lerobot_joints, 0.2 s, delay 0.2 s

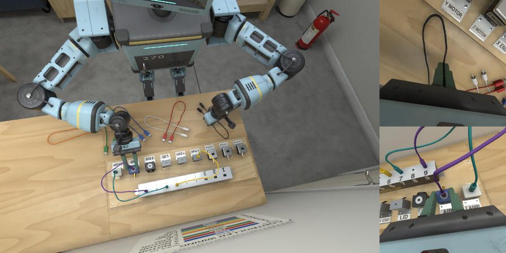R joints 92 53 -89 123 24 -71 81, 541 -217 940, 75 2 -66, 2 -100 0, 30. L joints 112 46 -105 123 82 -77 97, 396 185 910, 1 -1 -100, 33 -94 2, 3. Torso joints 454. Base. Camera 706 -72 1847, -31 14 -94, 19 98 9
{"right_j1.pos": 91.5, "right_j2.pos": 53.0, "right_j3.pos": -89.0, "right_j4.pos": 123.5, "right_j5.pos": 24.2, "right_j6.pos": -71.4, "right_j7.pos": 80.9, "right_grip.pos": 27, "left_j1.pos": 111.9, "left_j2.pos": 46.4, "left_j3.pos": -105.0, "left_j4.pos": 122.9, "left_j5.pos": 82.3, "left_j6.pos": -76.7, "left_j7.pos": 96.8, "left_grip.pos": 2, "t1.pos": 453.6, "forward.pos": 0.0, "left.pos": 0.0, "turn_left.pos": 0.0}

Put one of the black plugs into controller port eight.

{"right_j1.pos": 94.5, "right_j2.pos": 55.9, "right_j3.pos": -89.1, "right_j4.pos": 131.1, "right_j5.pos": 26.5, "right_j6.pos": -76.1, "right_j7.pos": 82.3, "right_grip.pos": 27, "left_j1.pos": 122.5, "left_j2.pos": 53.5, "left_j3.pos": -95.2, "left_j4.pos": 129.4, "left_j5.pos": 93.2, "left_j6.pos": -79.3, "left_j7.pos": 84.4, "left_grip.pos": 0, "t1.pos": 453.3, "forward.pos": -0.1, "left.pos": 0.1, "turn_left.pos": 0.0}
